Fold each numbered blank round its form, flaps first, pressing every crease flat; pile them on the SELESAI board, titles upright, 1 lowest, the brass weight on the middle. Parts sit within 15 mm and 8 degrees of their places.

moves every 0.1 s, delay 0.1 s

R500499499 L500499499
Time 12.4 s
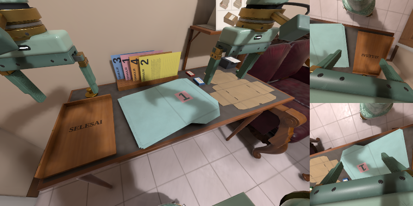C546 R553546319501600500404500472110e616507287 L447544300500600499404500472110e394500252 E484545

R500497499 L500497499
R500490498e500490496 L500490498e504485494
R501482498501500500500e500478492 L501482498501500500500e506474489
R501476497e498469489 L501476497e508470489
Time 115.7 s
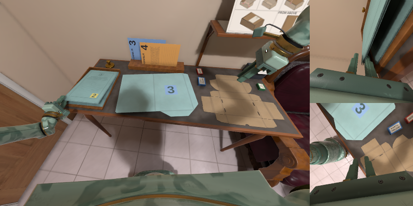C555 R589575334477597512546500589019e634529263 L357629351487512598499599488019e374562259 E497554

L500499499500500500519
hold
L500499500499500500500
L500500502494500501500
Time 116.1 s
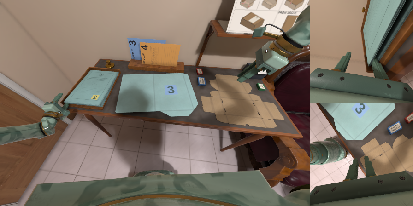C555 R589575334477597512546500589019e634529263 L357630351487512598499599488058e374562258 E497554

L500501503488500502500
L500500503485500502500e492484493
L500501502485500502500
L500501502485500502500
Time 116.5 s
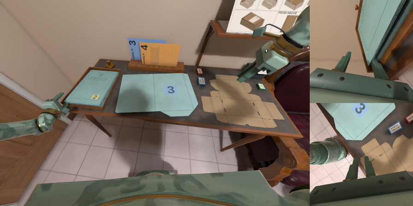C555 R589575334477597512546500589019e634529263 L357630352486526595497596473058e372557257 E497554

L501500501486501501500
L500499494491501501500e495493492
L499499487e494499485
L497499481
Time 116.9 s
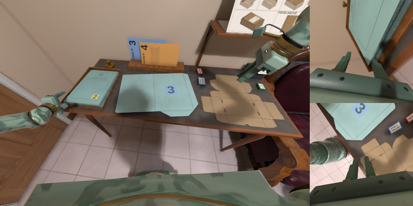C555 R589576334477597512546500589019e634529263 L357631351486544589495589455058e370552255 E497554

L498498481
L499498488
hold
hold
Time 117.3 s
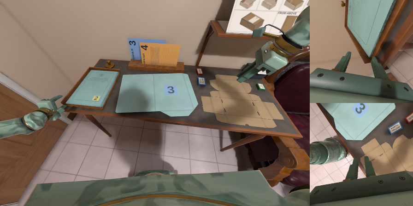C555 R589576334477597512546500589019e634529263 L356630344486544589495589455058e367551249 E497554

hold
L501477500
L505458500500499498503
L524467500498496492500
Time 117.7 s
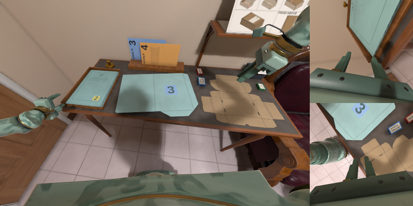C555 R589576334477597512546500589019e634529263 L357624344486544589495589455058e367549247 E497554

L544485502495493487503
L552494504494491485500
L553496502493491485500
L553496501493491484500
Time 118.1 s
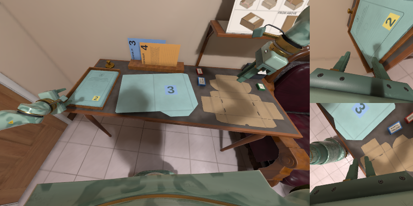C555 R589576334477597512546500589019e634529263 L375617346485553584518585450062e365543245 E497554

L553496501493491484504
L554497501494491484500
L554496502494491484500
L553495502493492484500
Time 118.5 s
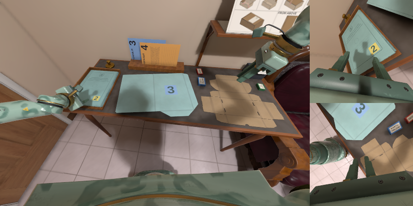C555 R589576334477597512546500589019e634529263 L399616347488564576544572447066e368542255 E497554

L553495502494492484505
L554495501494491484500
L554495501493491484500
L554495502493491484500
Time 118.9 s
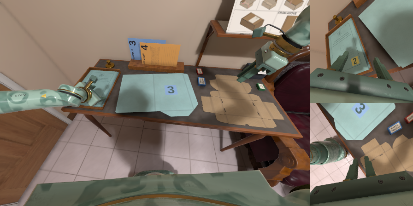C555 R589576334477597512546500589019e634529263 L423614348495573569567553448071e374541267 E497554

L554495502494491485504
L554495502494492485500
L554494502494492484500e526498527
L554493502494491484500
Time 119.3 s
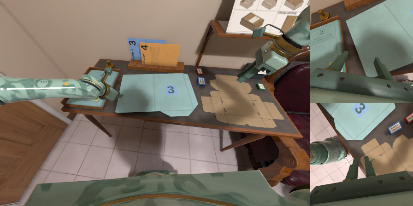C555 R589576334477597512546500589019e634529263 L447612349505579561584531455075e385542281 E497554

L554494501494491484504
L554494501494492484500
L550494502494492486500
L531496501496495491500
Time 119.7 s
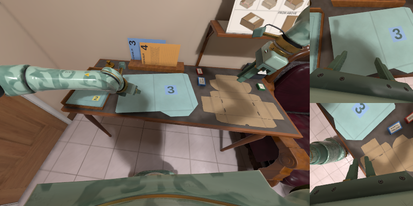C555 R589575334477597512546500589019e634529263 L471609351516582556594505466079e397542292 E497554

L510498500
hold
hold
hold
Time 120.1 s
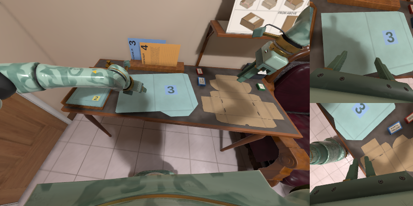C555 R589575334477597512546500589019e634529263 L476608351518582554595500468079e402543295 E497554

hold
hold
B502500501
B504501503
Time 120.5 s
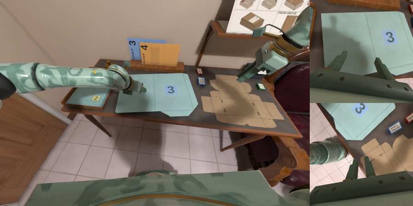C555 R589575334477597512546500589019e634529263 L476608351518582554595500468079e402543295 E497554

L500500500 B507502505
B509502506
B511503507
B512503508
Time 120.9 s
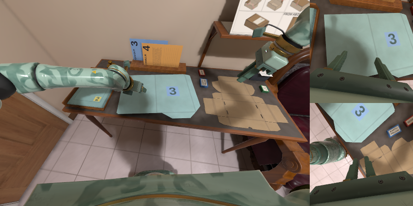C555 R589575334477597512546500589019e635529262 L476608351518582554595500468079e402543294 E497554

B514503509
B516504511
B518505512
B520505513
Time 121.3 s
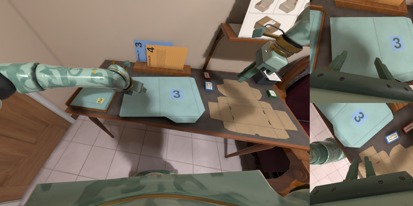C555 R589576334477597512546500589019e634529261 L476608351518582554595500468079e402543294 E497554

B522505514
B523505515
B523506516
B524506517
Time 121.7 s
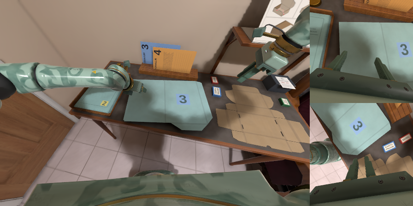C555 R589576334477597512546500589019e635529261 L476608351518582554595500468079e403543294 E497554

B525506517
B526506517
B527507517
B527507518
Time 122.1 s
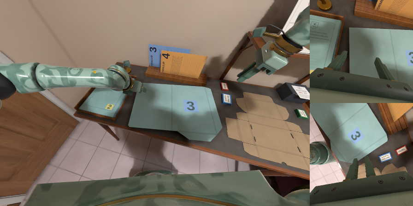C555 R589576334477597512546500589019e635529261 L476608351518582554595500468079e403543294 E497554

B526507518
B526507518
B526506517
B526506517
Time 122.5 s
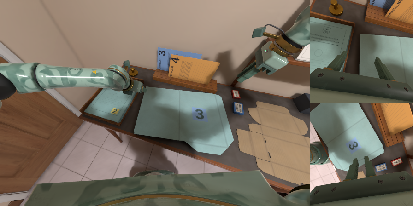C555 R589575334477597512546500589019e635529261 L476608351518582554595500468079e403543294 E497554

B526506517
B525506516
B523506516
B522506515
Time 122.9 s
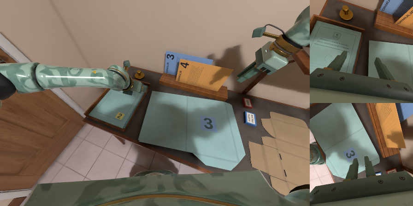C555 R589576334477597512546500589019e635529261 L476609351518582554595500468079e403543294 E497554

B521505514
B520505513
B518504512
B516504511
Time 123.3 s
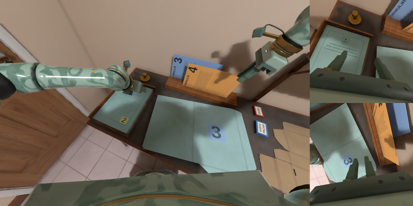C555 R589576334477597512546500589019e635529261 L476608351518582554595500468079e402543294 E497554

B514504510
B513503508
B511502507
B508502506
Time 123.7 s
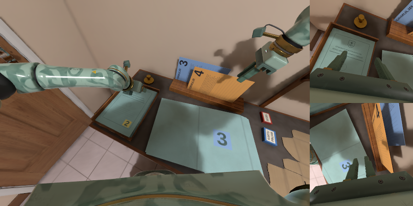C555 R589575334477597512546500589019e635529262 L476608351519582554595500468079e402543294 E497554

B506502504
B504501502
hold
hold
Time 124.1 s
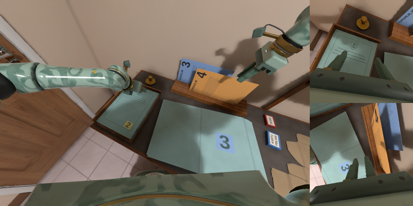C555 R589575334477597512546500589019e634529263 L476608351519582554595500468079e402543294 E497554

hold
hold
hold
hold
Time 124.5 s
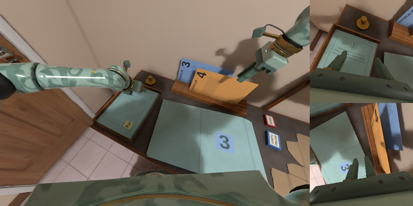C555 R589575334477597512546500589019e634529263 L476608351518582554595500468079e402543294 E497554

hold
R500499500
R501499504501500499500
R504500513502499498500
R507501524504499497500e494505514 Le500500500
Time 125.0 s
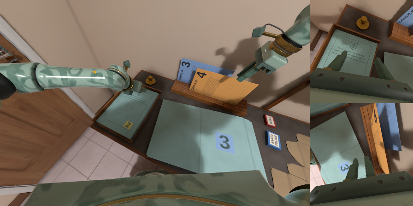C555 R589575336478597512545499589019e634529263 L476608351518582554595500468079e402543295 E497554

R509502533505499497500e492511519
R510506536505498497500e490513521
R509510536505498498500e489516522
R508513531504500499500e489518520
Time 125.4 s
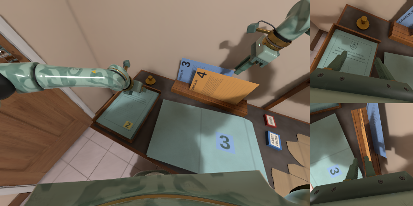C555 R593577350481596518543491590019e630532271 L476608351518582554595500468079e402543294 E497554

R508516523503500499500e491519516
R506513516e494515509
R503507508e496509506
R501502502501501500500e499502502
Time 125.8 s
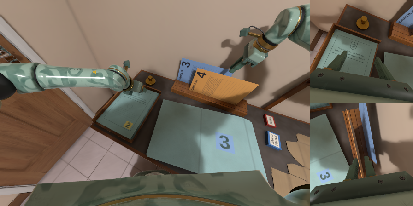C555 R596584359482596521542489590019e626540278 L476609351518582554595500468079e402543294 E497554

Re501501498
hold
hold
hold
hold
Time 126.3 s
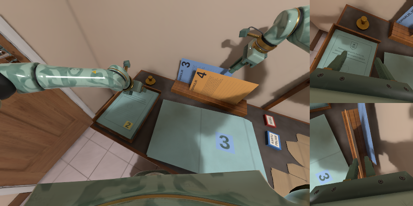C555 R596584360482596522543488590019e626541279 L476608351518582554595500468079e402543294 E497554

R500498498
hold
R500498498
hold
hold
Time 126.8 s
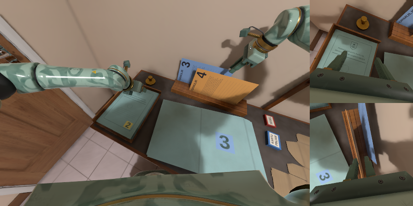C555 R596584359482596522543488590019e626540278 L476608351518582554595500468079e402543294 E497554

R510505520
R518511537
R514514529
R506513513
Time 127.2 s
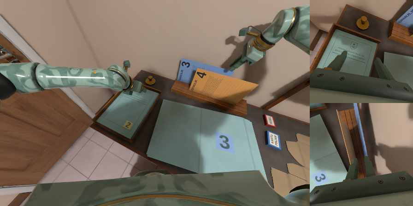C555 R600586367481596521543488590019e622541285 L476608351518582554595500468079e402543295 E497554

R502513503
R500515500
R500514500
R500511500
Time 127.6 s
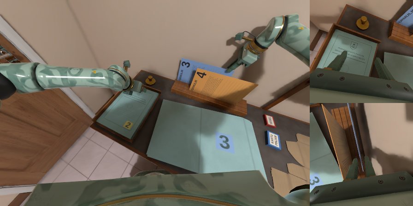C555 R602592371482596522543488590019e619543287 L476608351518582554595500468079e402543295 E497554

hold
R500501499
hold
R500500499500500500481
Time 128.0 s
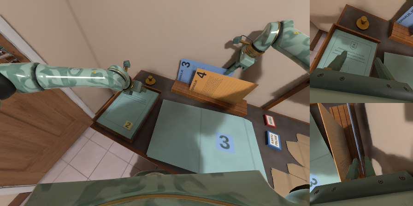C555 R602595371482596522543488590019e619545287 L476608351518582554595500468079e402543294 E497554

R500499499
hold
hold
hold
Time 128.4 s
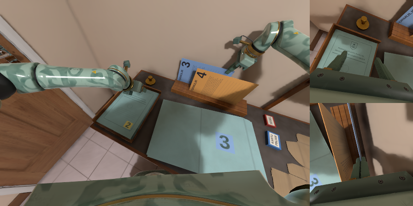C555 R601596370481596520543489590002e619545287 L476608351518582554595500468079e402543294 E497554

hold
hold
hold
R501499502
hold
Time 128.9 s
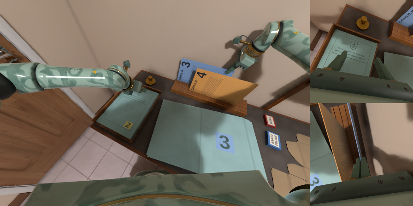C555 R601596370481596519543491590001e619544287 L476608351518582554595500468079e402543294 E497554

hold
R499477502504499500500
R494458504505499502500
R478457511509498511500
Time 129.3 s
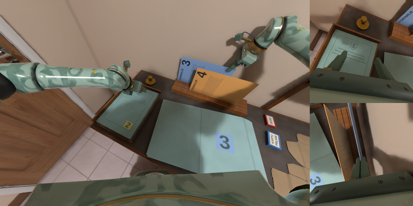C555 R601590371479596520543491590001e618543287 L476609351518582554595500468079e402543294 E497554

R460468517513497520500
R455472519514497524500
R456469518513497525500
R457465515513497526500
